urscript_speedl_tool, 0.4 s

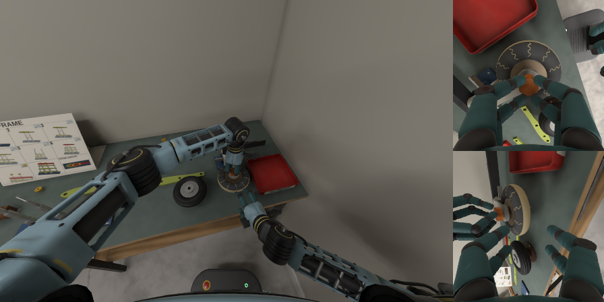R 64 570 248, -31 57 76, 21 82 -53, 57, tips 19 -37 131, 19 37 131, -19 36 131, -19 -37 131. L 32 543 381, 0 100 0, -27 0 -96, 10, tips 19 15 128, 19 -12 127, -19 -12 127, -19 12 127. Base. Head 0 48. Camera 1483, 0 74 67, 100 0 0

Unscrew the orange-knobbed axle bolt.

speedl(in_tool([0.000, 0.000, 0.000, 0.00, 0.00, 0.00]), a=5) # right
rq_move(123) # right
set_thumb([0.000, 0.000, 0.000]) # right
set_index([0.000, 0.000, 0.000]) # right
set_middle([0.000, 0.000, 0.000]) # right
set_ring([0.000, 0.000, 0.000]) # right
speedl(in_tool([0.000, -0.001, 0.019, 0.00, 0.00, 0.00]), a=5) # left
rq_move(184) # left
set_thumb([0.000, 0.018, 0.006]) # left
set_index([0.000, -0.027, 0.010]) # left
set_middle([0.000, -0.025, 0.010]) # left
set_ring([0.000, 0.027, 0.010]) # left
set_base([0.000, 0.000, 0.000])
set_head([0.00, 0.00])
